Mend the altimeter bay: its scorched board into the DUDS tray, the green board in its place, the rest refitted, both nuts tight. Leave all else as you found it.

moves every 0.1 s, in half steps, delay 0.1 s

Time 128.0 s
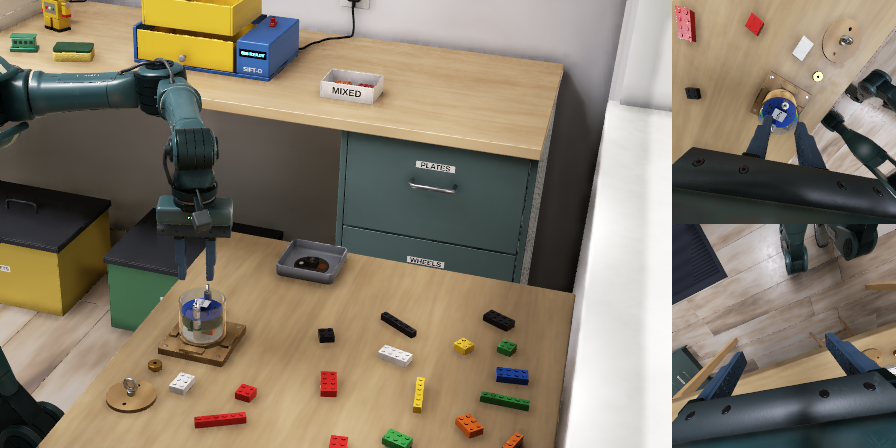C527 R369696525500600500542500591110e309654480 L451700588500600500401500486032e429650661

L459520427500428500500
L456544423500424500494
L456556423500424500500
L455560426499426498500
L458560426499430498500
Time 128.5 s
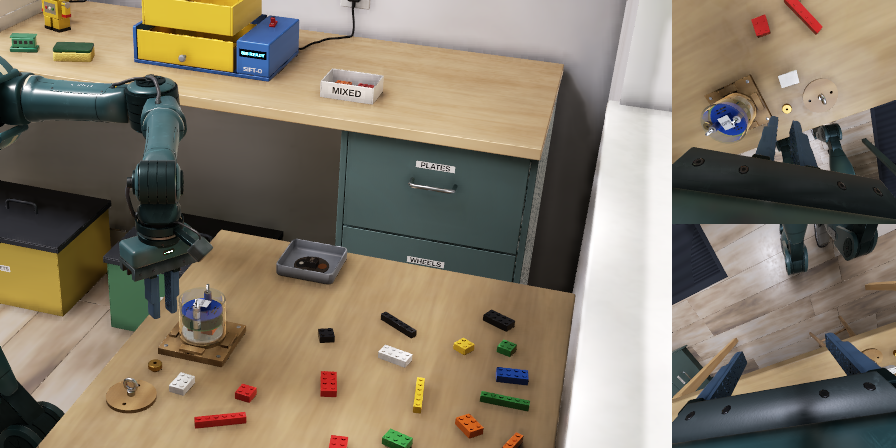C527 R369696525500600500542500591110e309653480 L439710569500600500431500427018e427654643

L459560430499436498500
L466554442500442500500
L479546461500450500500
L488530479499464498500
hold
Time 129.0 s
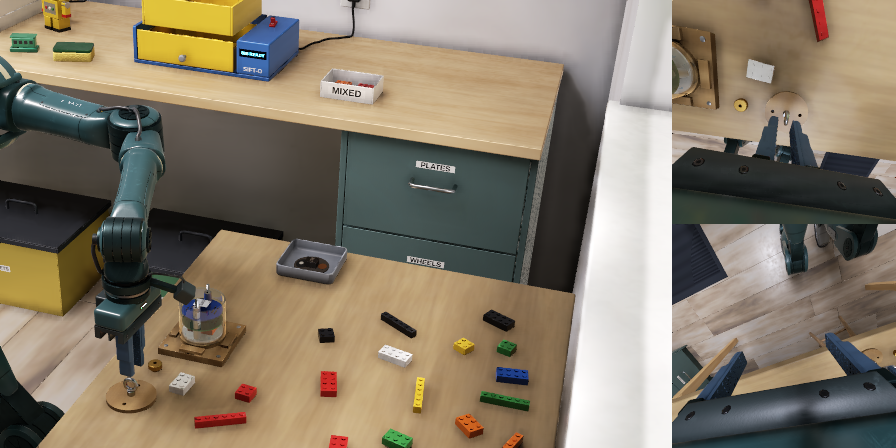C527 R369696524500600500542500591110e309653480 L432723556500600501473501404018e423661630

L499502498
L500500500498500501500
L500500500
hold
hold
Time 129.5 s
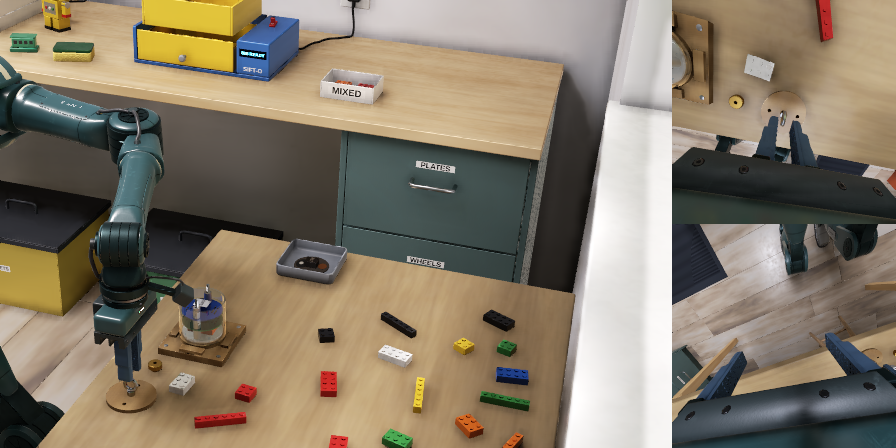C527 R369696525500600500542500591110e309653480 L432723555500600500475500403018e423661630

L500512500
L500524500
L500532500
L500528500
L500520500
L500512500
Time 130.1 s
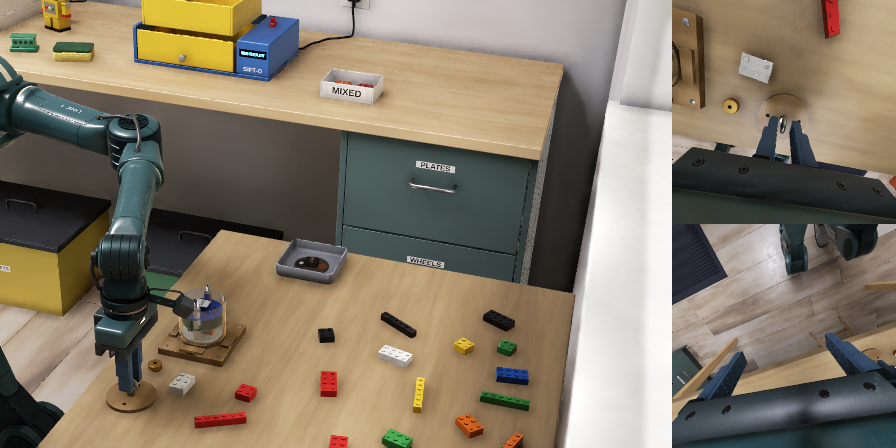C527 R369696525500600500542500591110e309653480 L432729555500600500475500403018e423664630

hold
hold
L500500500500500500482
hold
hold
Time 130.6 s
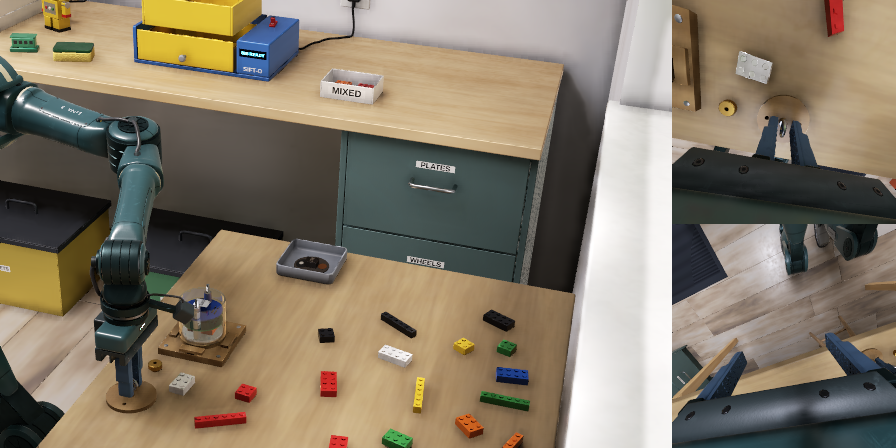C527 R369696525500600500542500591110e309653480 L432730555500600500475500403011e423665630

hold
hold
hold
L500488500
L503474503
L511452517
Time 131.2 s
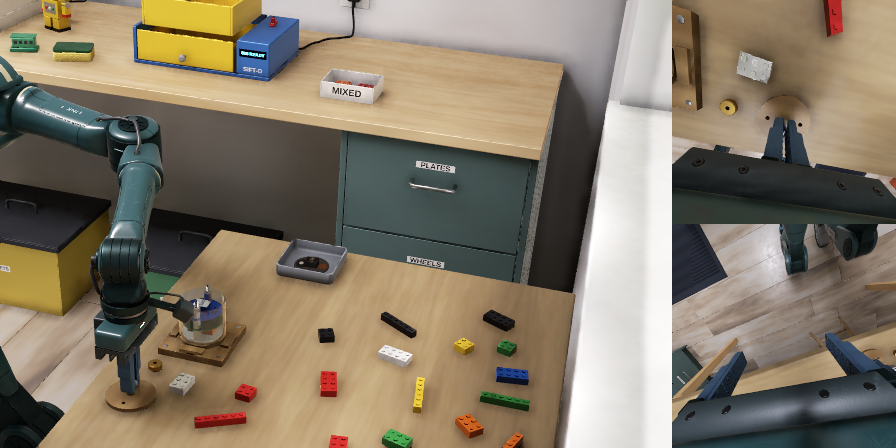C527 R369696524500600500542500591110e309653480 L432728556500600500475500403006e423663630

L519436533
L532422556
L543420576
L550424588
L554434593
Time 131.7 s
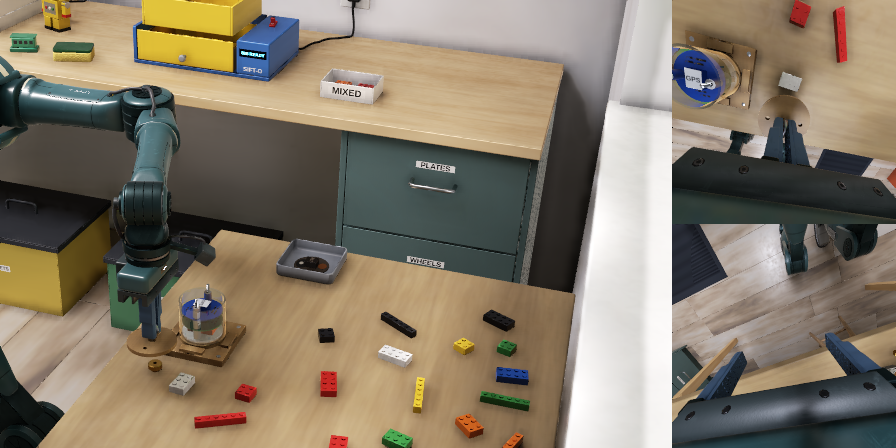C527 R369696525500600500542500591110e309654480 L441709571500600499475499403006e428653646

L558450600503500500500e508468583
L558466600
L546494579
L530514553
L516516526
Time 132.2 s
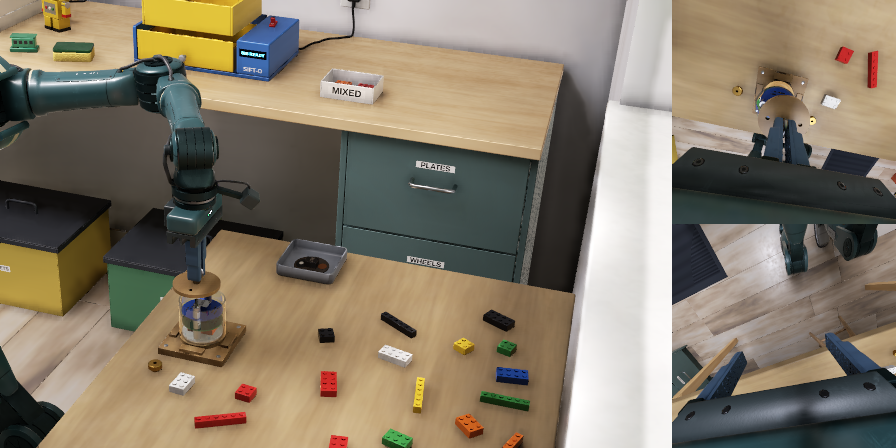C527 R369696525500600500542500591110e309654480 L454703593500600500475500403006e429650665

hold
L500502500
hold
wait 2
L500506500
L500512500500498500500
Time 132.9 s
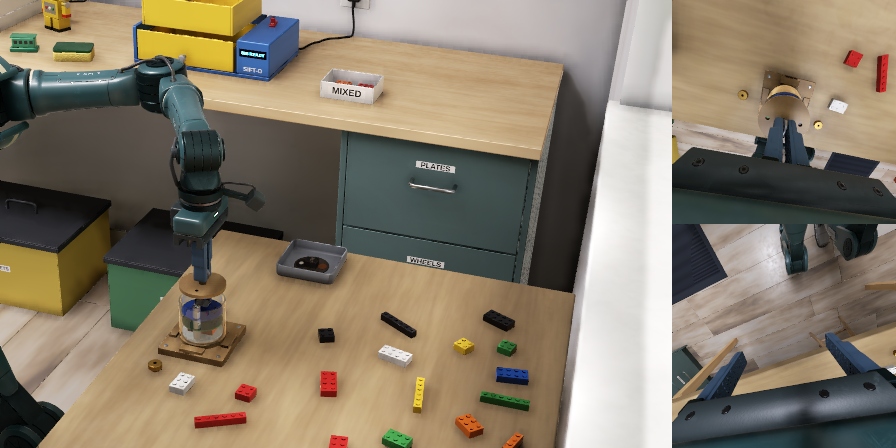C527 R369696525500600500542500591110e309654480 L454705594500600500475500403006e429651666

L500518500
L500520500
L498518501
L500514500
L501512502
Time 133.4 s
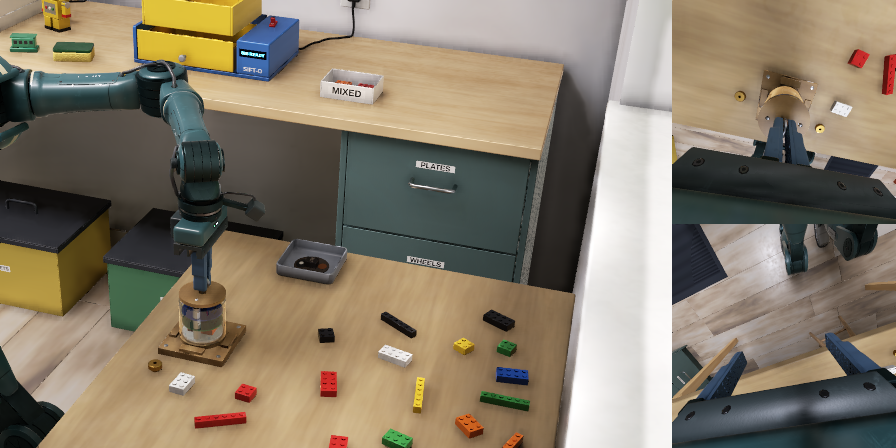C527 R369696525500600500542500591110e309654480 L454709594500600500476500403006e429653666

L501512502
hold
L500506500
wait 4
L501506502
L500506503
L497506503
L496506501
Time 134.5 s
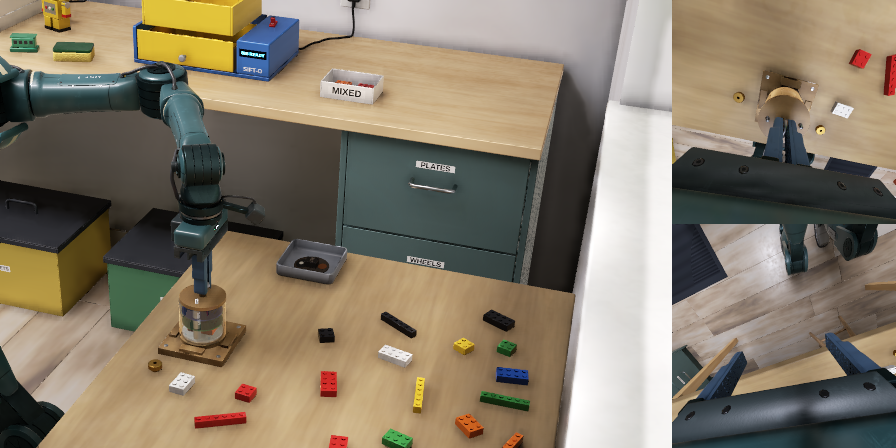C527 R369696524500600500542500591110e309654480 L454710594500600500476500403006e429653666

L496506498
L497506497
L500506497
hold
hold
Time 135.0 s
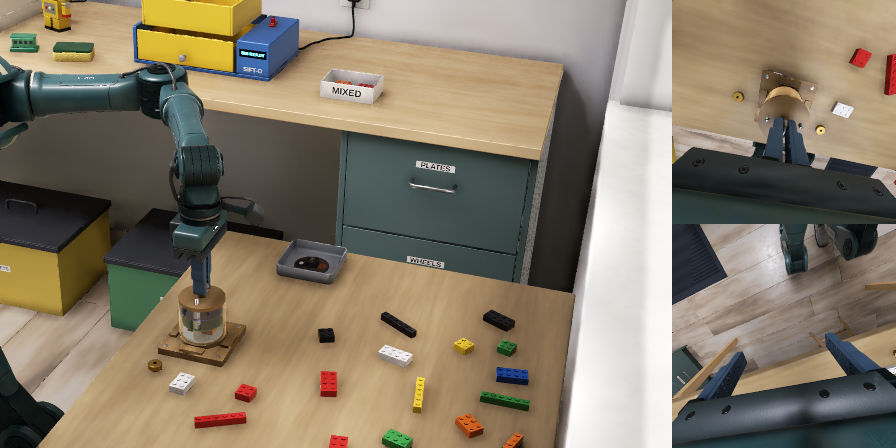C527 R369696525500600500542500591110e309654480 L454710594500600500476500403006e429653665

L501504502
hold
hold
L500504500500500500510
hold
hold
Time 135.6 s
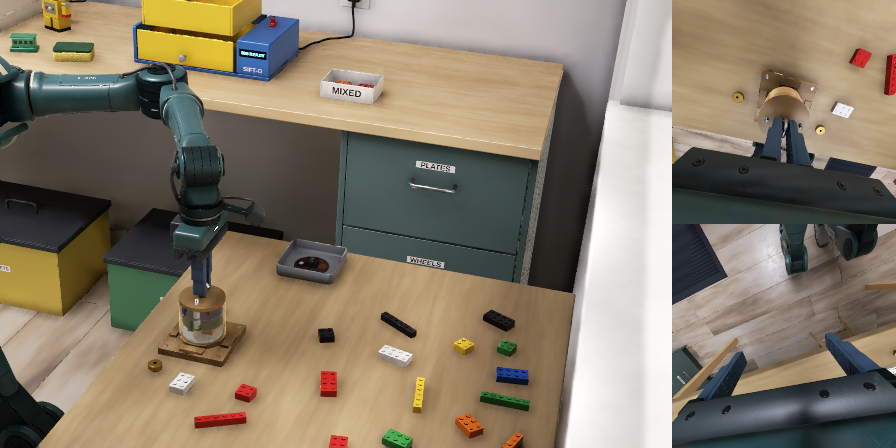C527 R369696525500600500542500591110e309654480 L454710594500600500476500403016e429654666

hold
L500486500
L501462502
L499452498500508500500
L494460492500524500500
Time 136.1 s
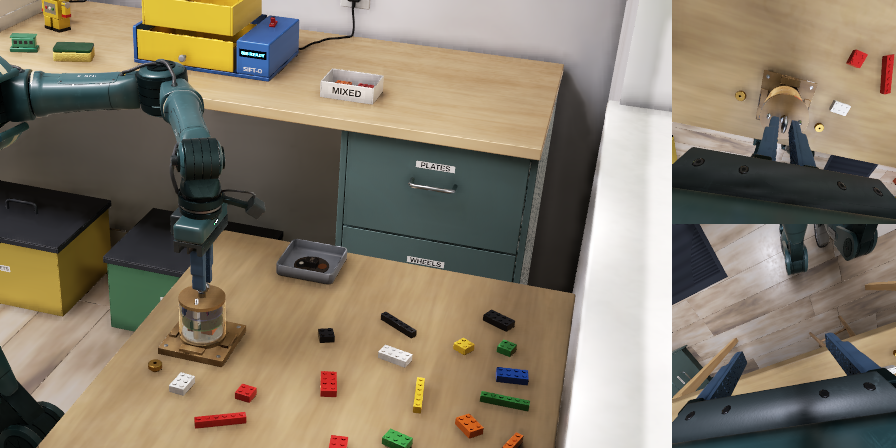C527 R369696525500600500542500591110e309654480 L454704594500600500474500404016e429651666

L486476483500540500500
L480490475500550500500
L474502467500556500514
L470512460500562500500
L469522458500566500500
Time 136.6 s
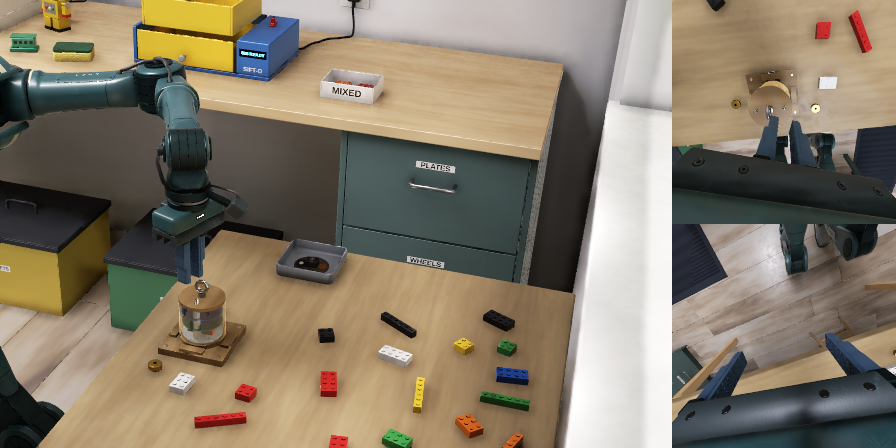C527 R369696525500600500542500591110e309654480 L448702587500600500433500425026e429650660

L469532461500570500500
L471538464500572500500
L474544467500574500500
L477548472501574502500
L479552474501574502500
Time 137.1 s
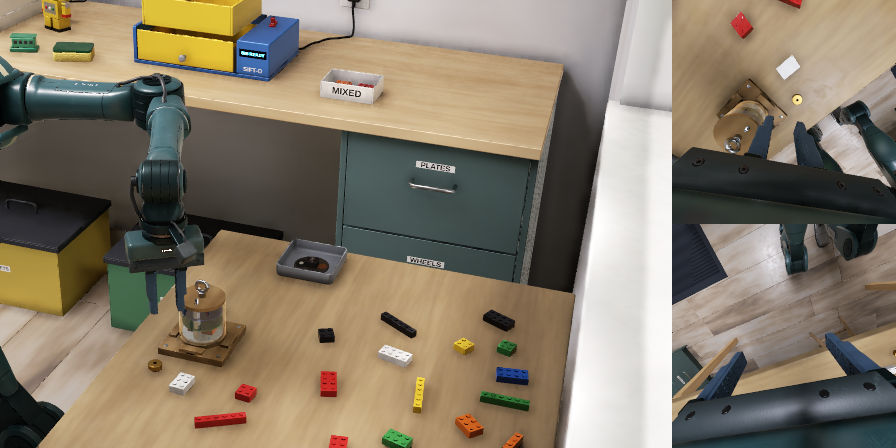C527 R369696525500600500542500591110e309654480 L441712578500600500402500482030e429656652

L484552477498572501500
L485552481498568501500
L489550486500564500500
L491544489500560500500
L496534495500552500500
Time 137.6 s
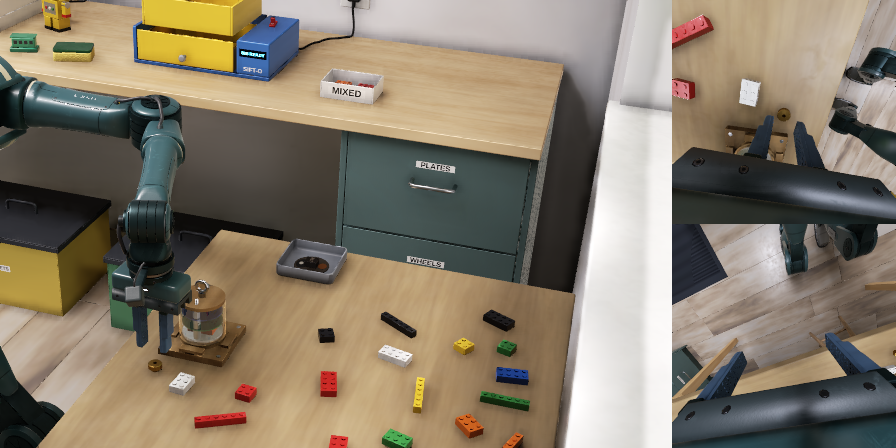C527 R369696524500600500542500591110e309654480 L438726573500600500409500542030e428663648

L497524497500546500500
L499516498500532500500
L500506500500516500500
hold
hold
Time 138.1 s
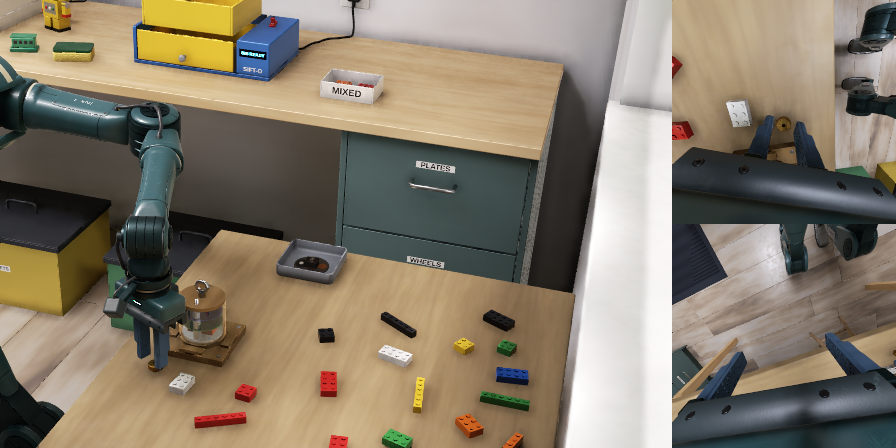C527 R369696525500600500542500591110e309654480 L437729573500600500422500563030e428665647

hold
L500512500
L497522500
L497522500
L500512500
hold
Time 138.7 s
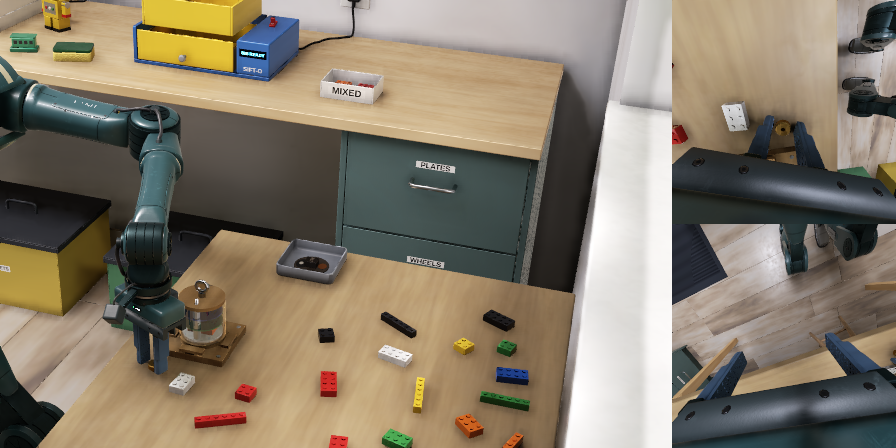C527 R369696525500600500542500591110e309654480 L437733573500600500422500563030e428666647

hold
L500500500500500500471
hold
hold
hold
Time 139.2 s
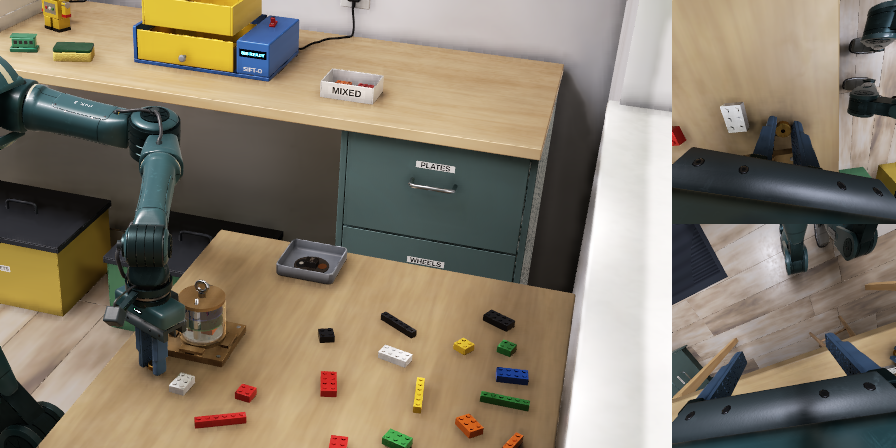C527 R369696525500600500542500591110e309654480 L437733573500600500422500563021e428666647

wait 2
L500488500
L500474500500496500500
L504460502499480498500
L508448507500462500500e503468507
L518432516500444500500
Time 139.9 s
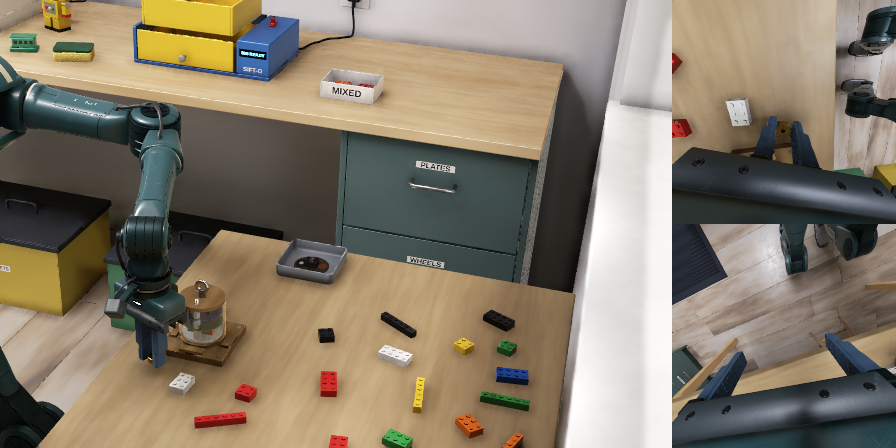C527 R369696525500600500542500591110e309653480 L438727573500600500416500555021e428662648

L527422524500434500500
L536420532500428500500
L540422537500426500500
L544434542500426500500
L545448540500430500500
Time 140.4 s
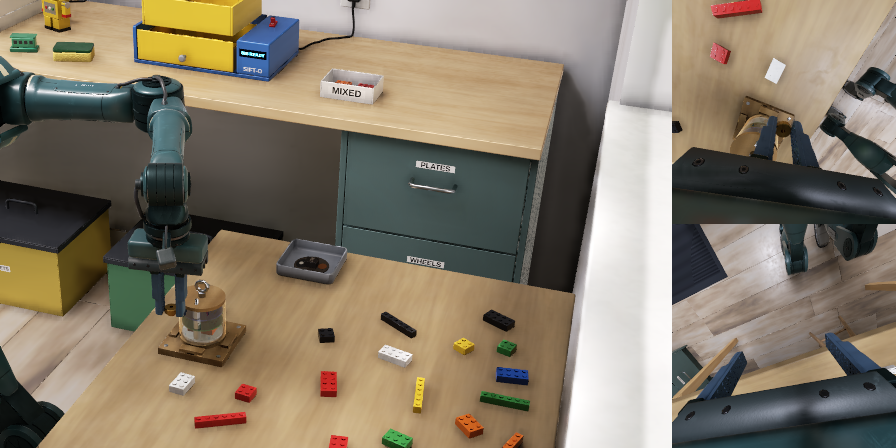C527 R369696525500600500542500591110e309653480 L446707581500600500400500496021e429652656

L536474532500438500500
L526496523502450499500
L513504513502472499500
hold
hold
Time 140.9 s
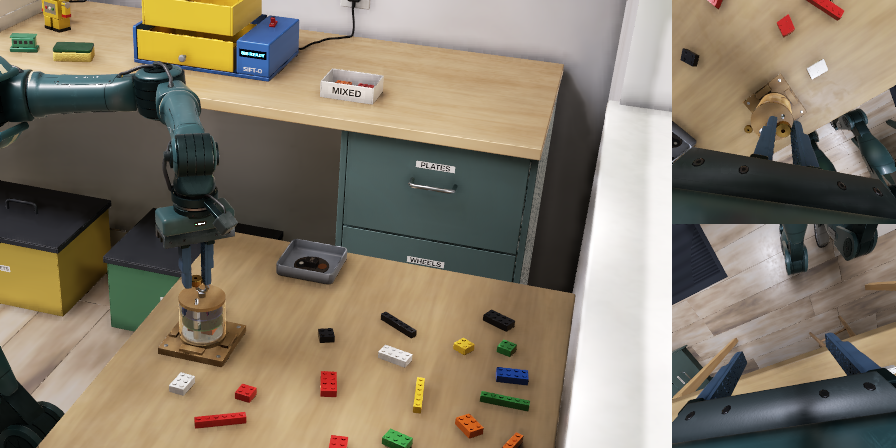C527 R369696525500600500542500591110e309653480 L453702587500600500411500454021e429651659

hold
L499508498
L499518498
L500528500
L500532500
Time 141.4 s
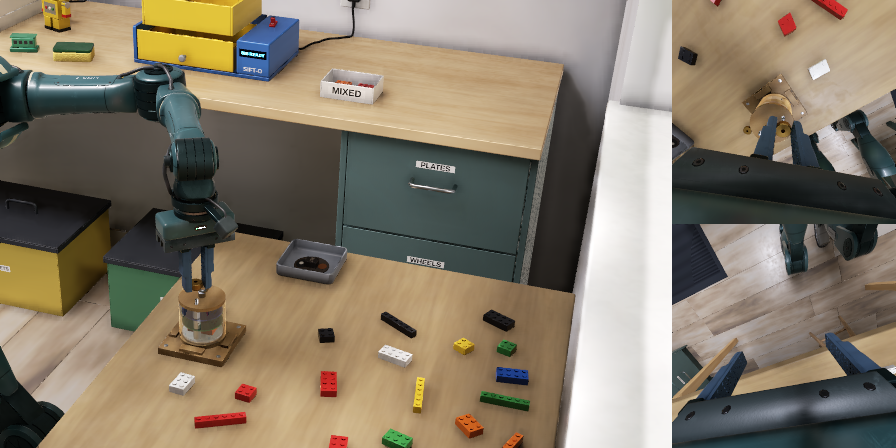C527 R369696525500600500542500591110e309653480 L453706587500600500411500455021e429652659

L500524500
L500516500
L500512500
L500512500
hold
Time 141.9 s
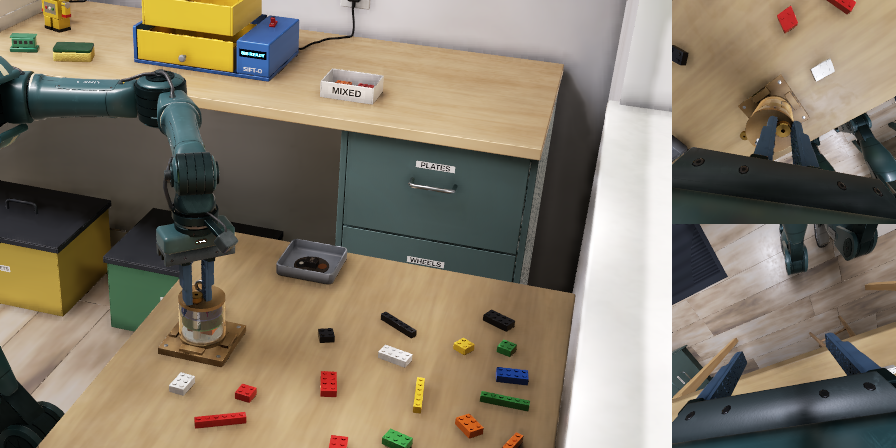C527 R369696525500600500542500591110e309653480 L453710587500600500411500455021e430655659

hold
L497504500500544500500
L494504499500590500500
L494504499500610500500
L496504501501612502500
L497504503501614502500
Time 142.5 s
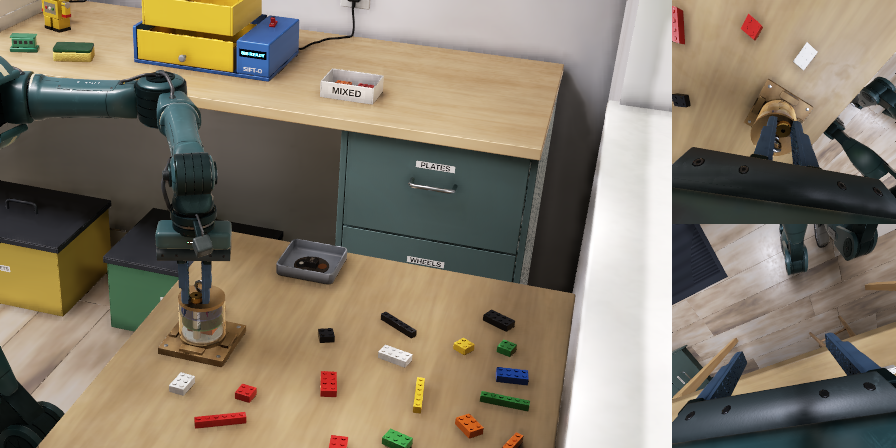C527 R369696525500600500542500591110e309653480 L452710587500600500401500513021e430655660

L495502504501614502500
L495502504500612500500e501498502
L498502504501604502500
L498502504501566502500
L500502500500518500510
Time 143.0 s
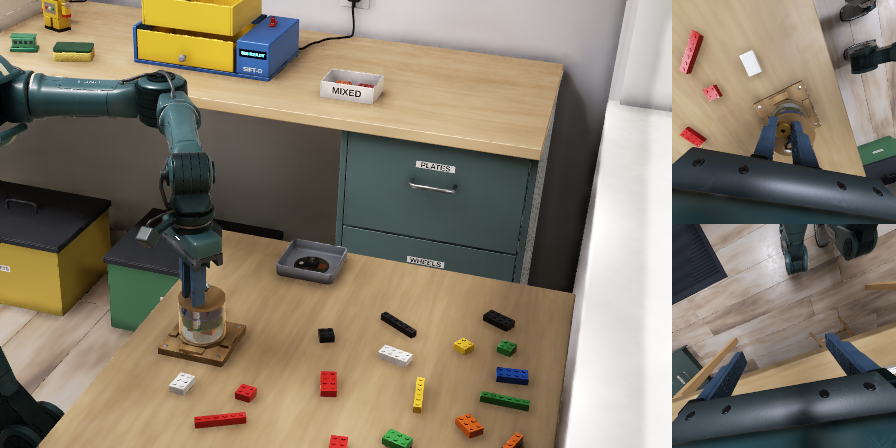C527 R369696525500600500542500591110e309653480 L451710588500600500455500589021e430655660

L502502499500456500505
L503502497500406500500
L503500497500382500500
L503500497500378500500
L503500497500378500500e499490496
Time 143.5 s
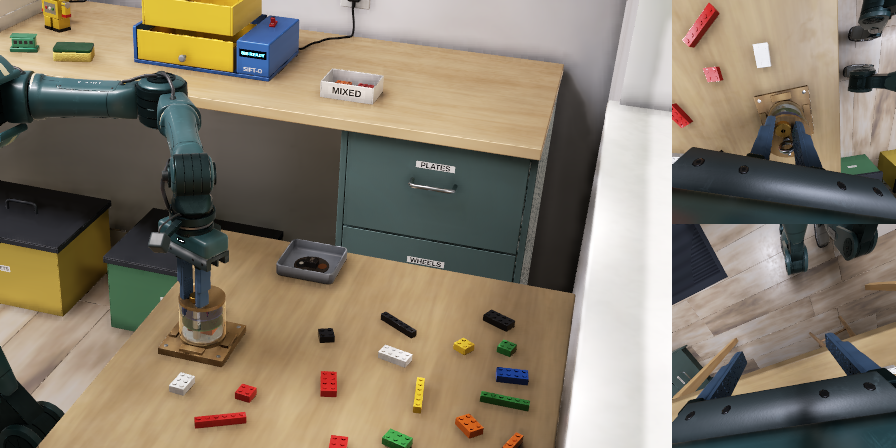C527 R369696525500600500542500591110e309653480 L452710588500600500411500546026e430656660

L504500499500378500500
L506498501499378498500
L504500502499386498500
L503500500500426500500
L500500500500480500475
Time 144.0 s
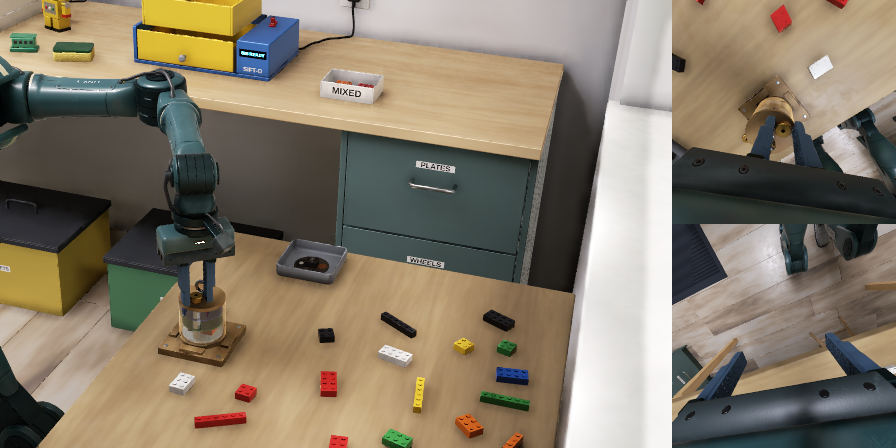C527 R369696525500600500542500591110e309654480 L453710588500600500418500443026e430654660

L499500498500544500500
L496500498500594500500
L494500499500618500500
L494500499500622500500
L496500501500622500500
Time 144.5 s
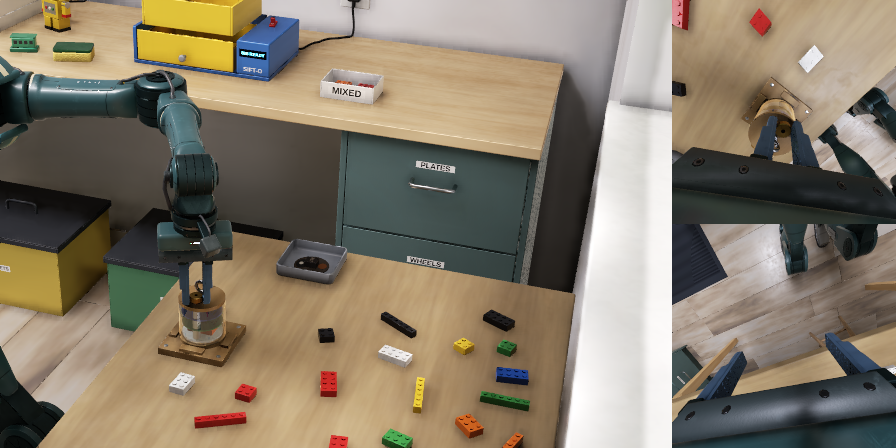C527 R369696525500600500542500591110e309654480 L452710587500600499400500505021e430655660

L496500501501622502500
L497500503501622502500
L497500503500614500500
L498500504500574500500
L498500501500520500510
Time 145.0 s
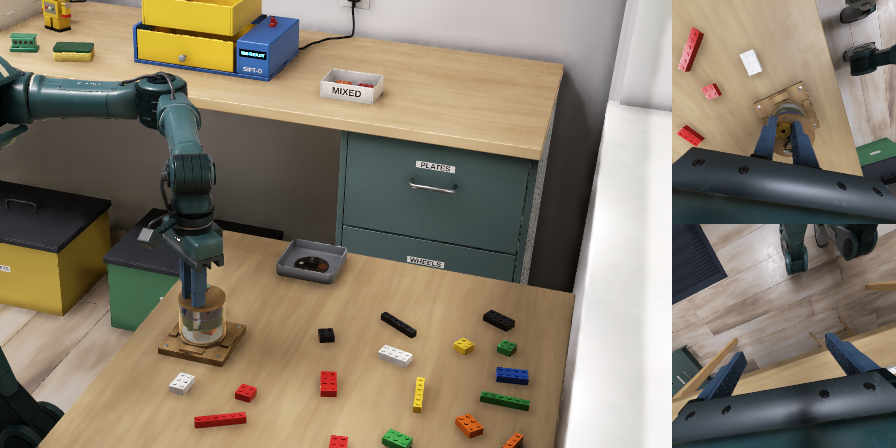C527 R369696525500600500542500591110e309654480 L451710588500600500454500589021e430656661

L502500499500456500504e501492494
L503500497500406500500
L503500497500382500500
L503502497500378500500
L506500498500378500500
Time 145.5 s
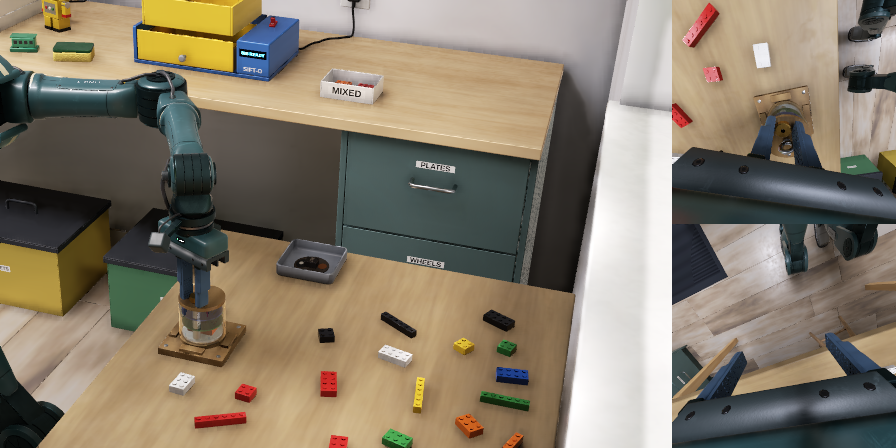C527 R369696525500600500542500591110e309653480 L452711587500600500411500546025e430655660

L504500499500378500500
L504500499500378497500
L504500502500386497500
L503500500500428500500
L501500502500480500475
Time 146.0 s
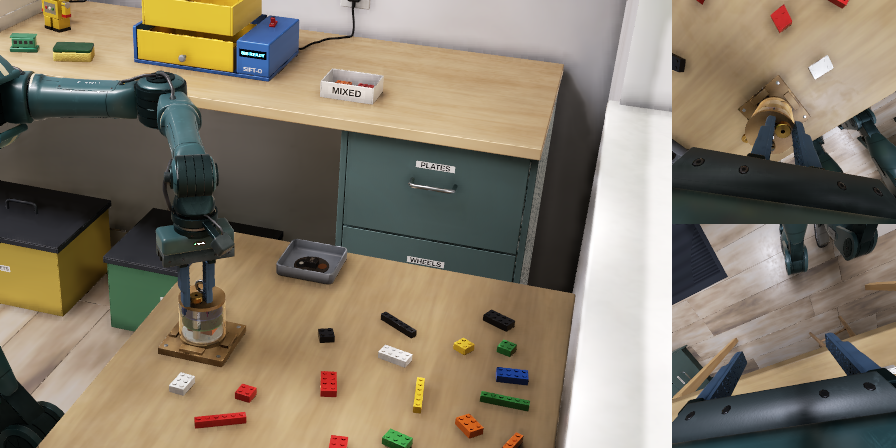C527 R369696524500600500542500591110e309653480 L453711588500600500416500445025e430655659

L499500498500544500500e500494497
L496500498500594500500
L494500499500618500500
L494500499501622502500
L496500501501622502500
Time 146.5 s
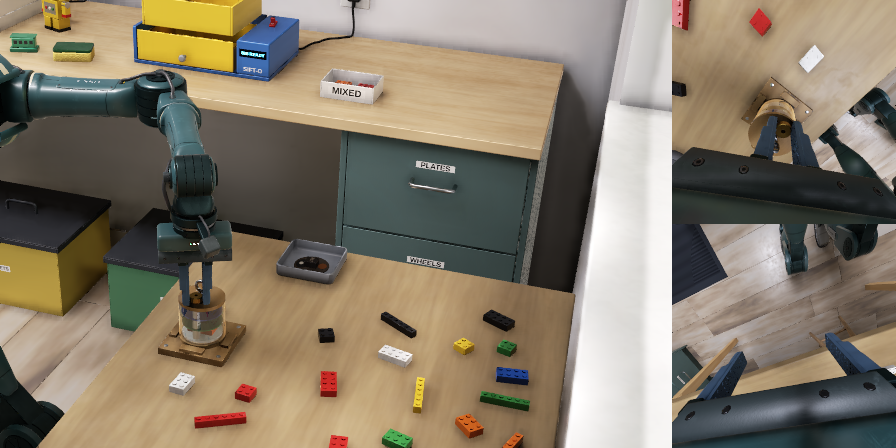C527 R369696525500600500542500591110e309653480 L452711587500600500400501505021e430655659

L496500501501622502500
L495500504500622503500
L497500505501614502500
L498500504500574500500
L498500501500520500510
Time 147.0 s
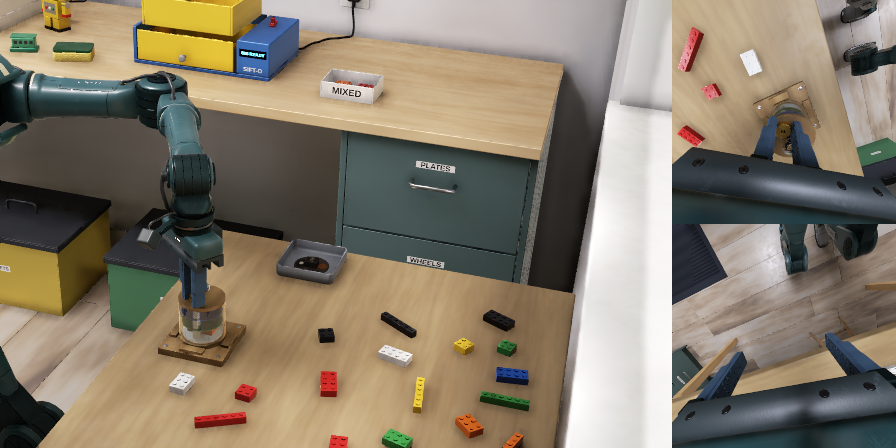C527 R369696525500600500542500591110e309653480 L451711588500600500455500589021e430656661

L502500499501456502505
L503500497501406502500
L503500497500382500500e499492498
L503500497499378498500
L503498497499378498500
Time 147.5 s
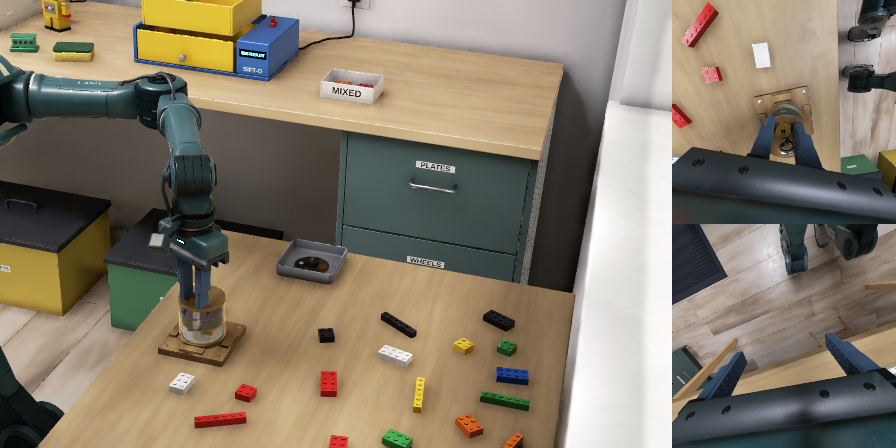C527 R369696525500600500542500591110e309654480 L452711588500600500411500546026e430655660

L504498499500378500500
L506500501500378500500
L506500501500386500500
L503500500500426500500
L500500500500480500475
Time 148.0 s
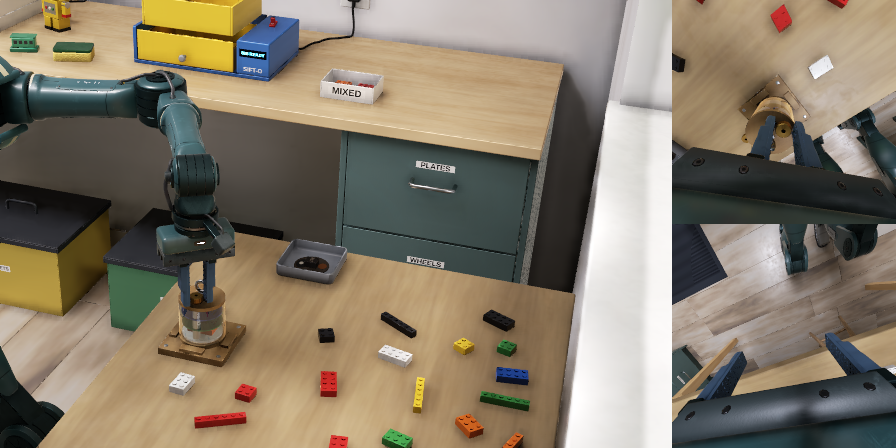C527 R369696525500600500542500591110e309654480 L453711587500600500416500445026e430655659

L497500500500546500500
L497500500500594500500
L494500499500618500500
L496502501500622500500
L496502501500622500500
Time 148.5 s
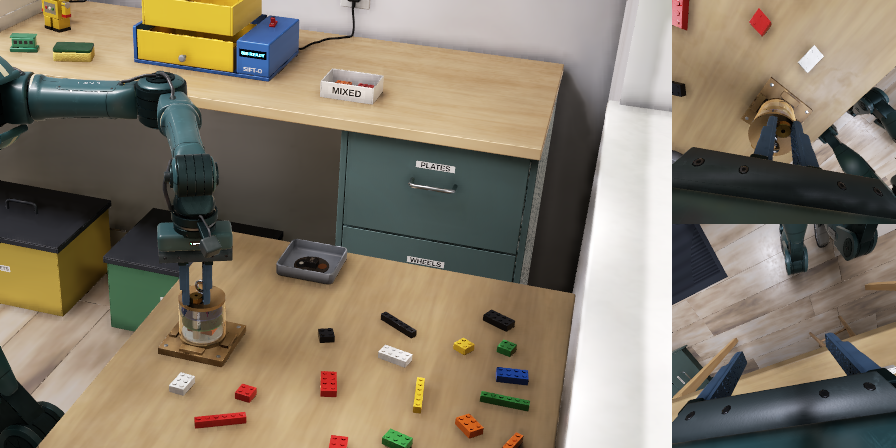C527 R369696525500600500542500591110e309654480 L452711587500600500400500505021e430656660

L497502503501622502500e500496500
L495502504501622502500
L497502503500614500500
L497500503500574500500
hold
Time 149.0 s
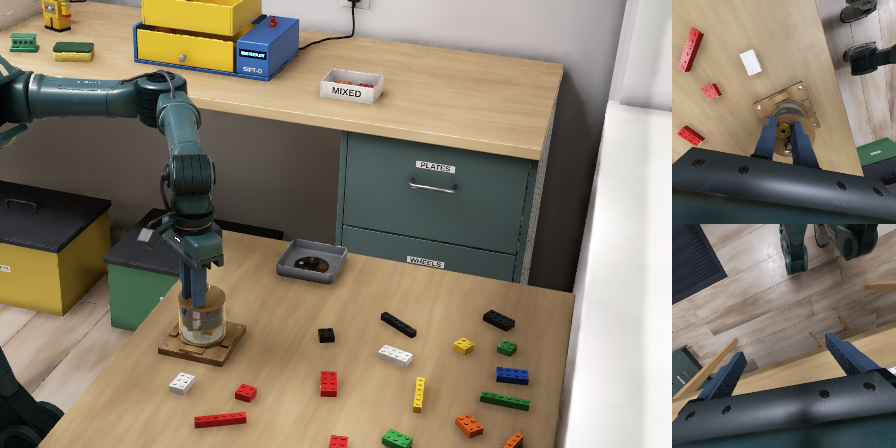C527 R369696525500600500542500591110e309653480 L451711588500600500455500589021e430655661

L500500500
hold
L500502500500492500510
L502500499500450500504
L503500497500406500500
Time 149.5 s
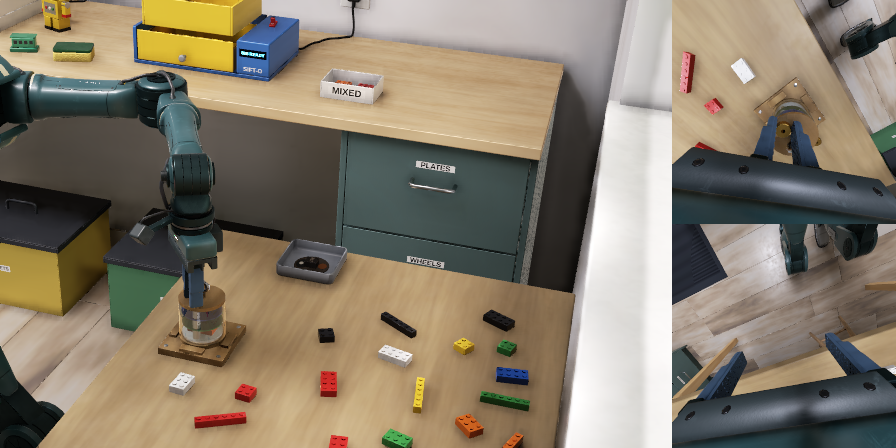C527 R369696525500600500542500591110e309653480 L451711588500600500454500589026e430656660

L503500497500384500500
L503500497500378500500
L504500499500378500500
L504500499499378498500e500494497
L504500499499378498500
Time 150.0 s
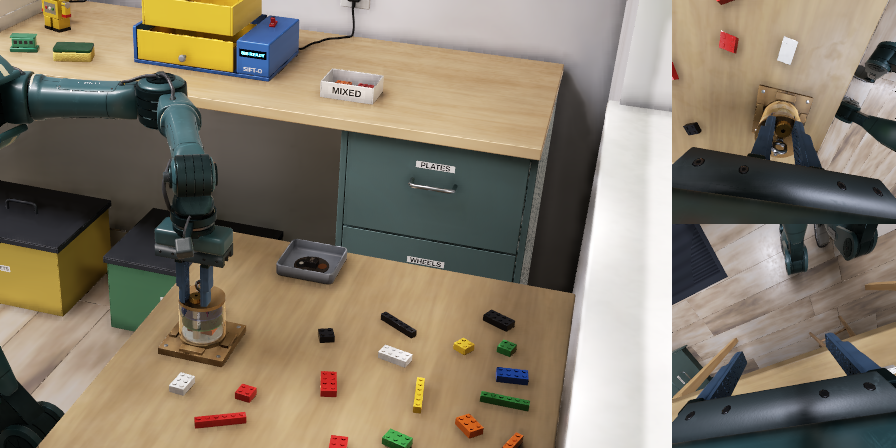C527 R369696525500600500542500591110e309653480 L452711587500600500400500503025e430655660

L506500501499386498500
L504500502500426500500
L501500502500480500475
L497500500500544500500
L496500498500594500500
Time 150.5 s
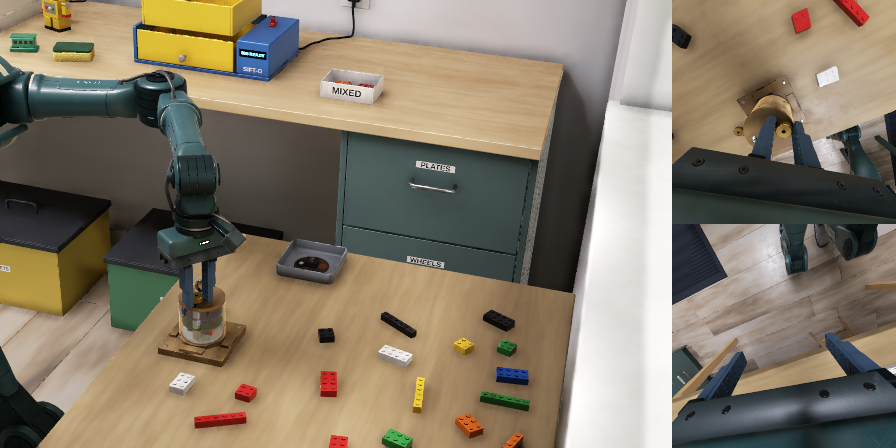C527 R369696524500600500542500591110e309654480 L453711587500600499416500446022e430655660

L494500499501618502500
L496500501501622502500
L496500501500622500500
L496500501500622500500
L497500503501622502500
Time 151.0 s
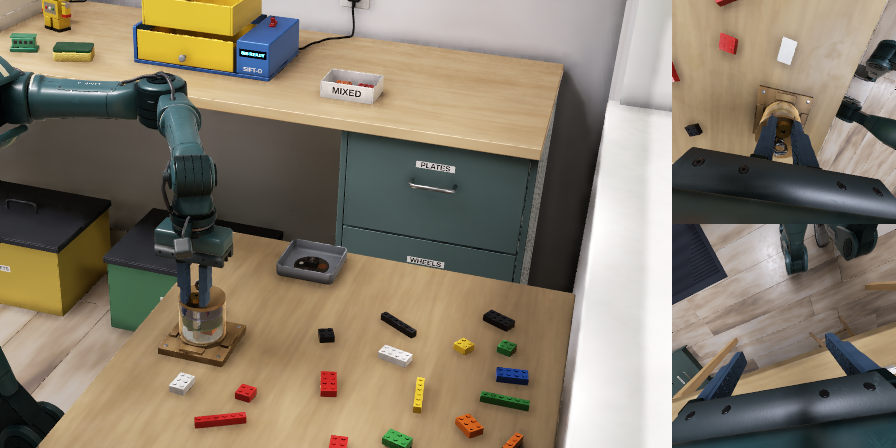C527 R369696525500600500542500591110e309654480 L452711587500600500417500556021e430656660

L498500504501616502500e500494503
L498500504500574500500
L498500501500520500510
L502500499501454502504
L502500496500406500500
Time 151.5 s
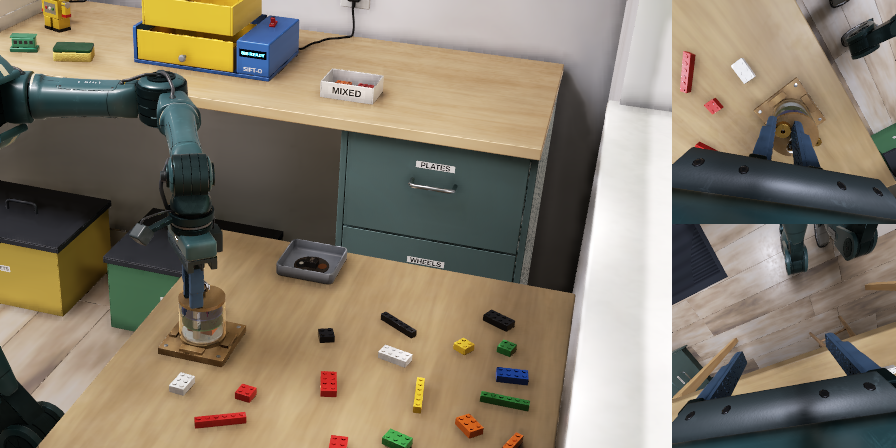C527 R369696525500600500542500591110e309653480 L451711588500600500454500589031e430655660

L503500497500382500500
L503500497500378500500
L504500499500378500500
L504500499500378500500
L506500501499378498500
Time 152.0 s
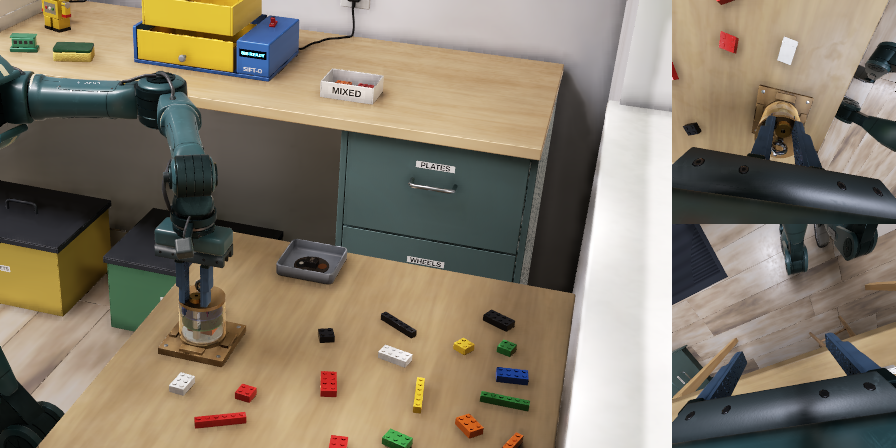C527 R369696524500600500542500591110e309653480 L452711587500600500400500503025e430655660

L503500500500386497500e500494497
L503500500500428500500
L500500500500480500475
L498502501500544500500
L497500500500594500500
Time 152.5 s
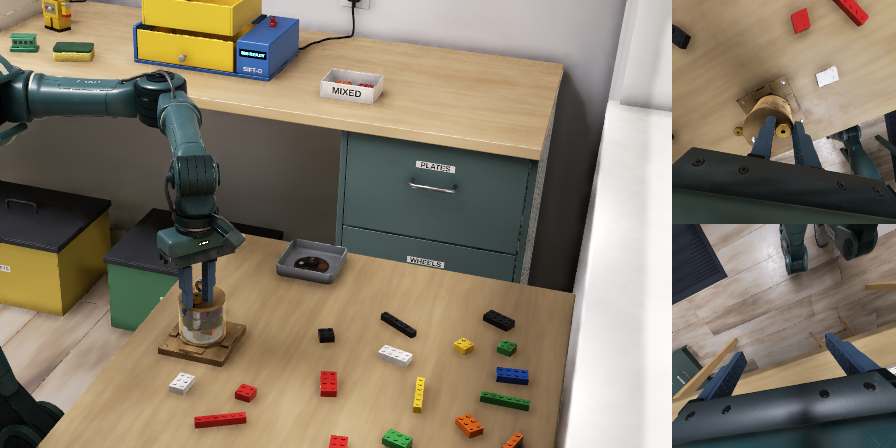C527 R369696525500600500542500591110e309653480 L453711587500600500416500446022e430655660

L496500498501618502500
L494500499501622502500
L496500501500622500500
L494500502500622500500
L497500503501622502500
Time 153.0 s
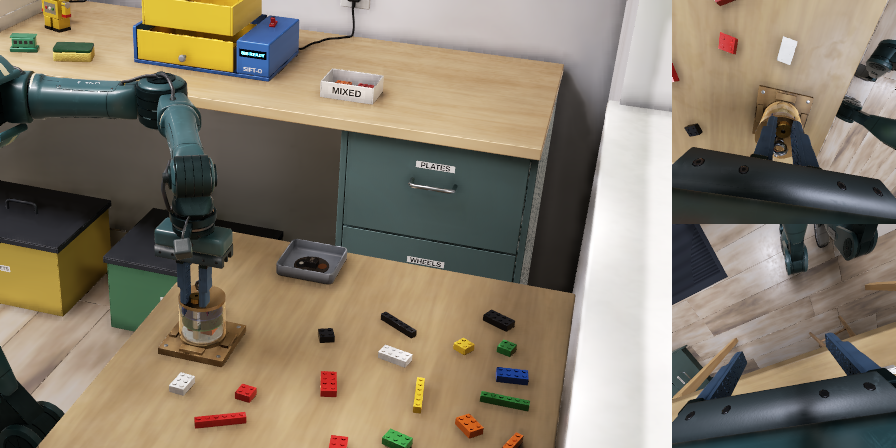C527 R369696525500600500542500591110e309653480 L452711587500600500412500547021e430656660

L497500503501616502500
L497500503501574502500
L498500501500520500510
L502500499500454500504
L503500497500406500500e499492498
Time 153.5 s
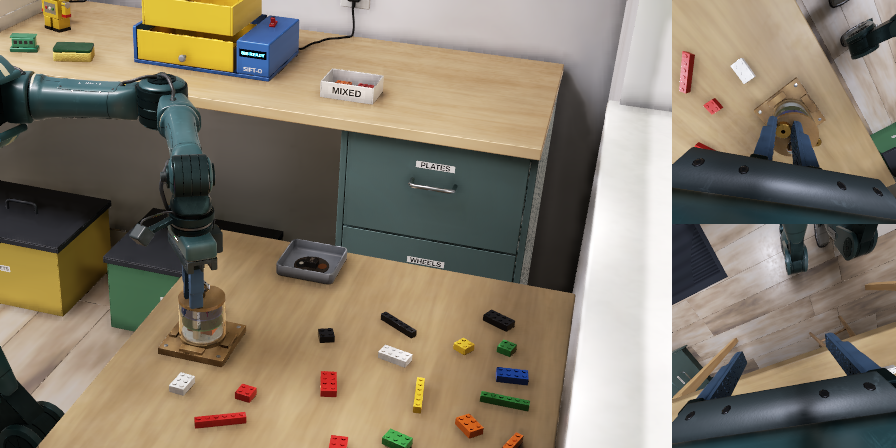C527 R369696525500600500542500591110e309653480 L451711588500600500454500589029e430656660

L503500497500382500500
L503498497500378500500
L504498499500378500500
L504500499499378498500
L506500501499378498500
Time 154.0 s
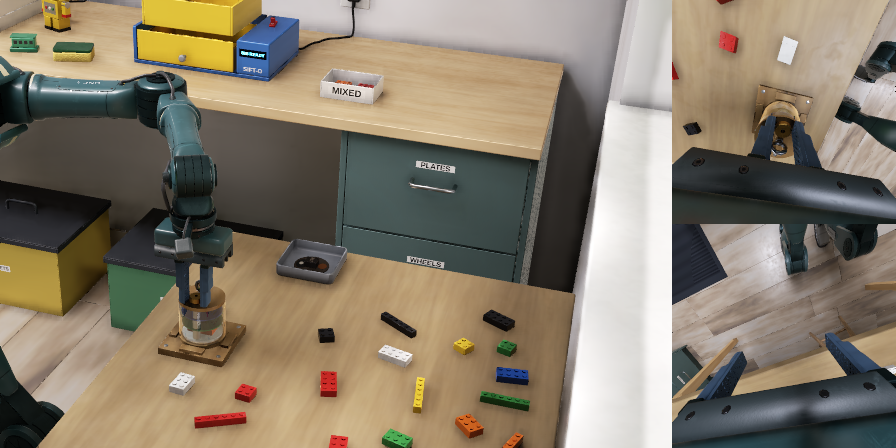C527 R369696525500600500542500591110e309653480 L452711587500600500400500503025e430655660

L506500501500386500500
L503500500500428500500
L500500500500480500476
L497500500500544500500
L497500500500594500500e500496500
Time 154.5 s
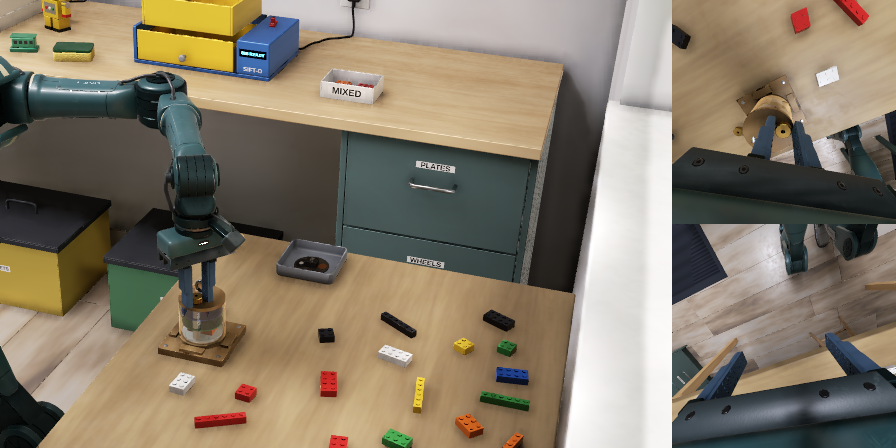C527 R369696525500600500542500591110e309653480 L453711587500600500416500446022e430655659

L494500499500618500500
L496500501500622500500
L496500501501622502500
L497500503501622502500
L497500503501622502500
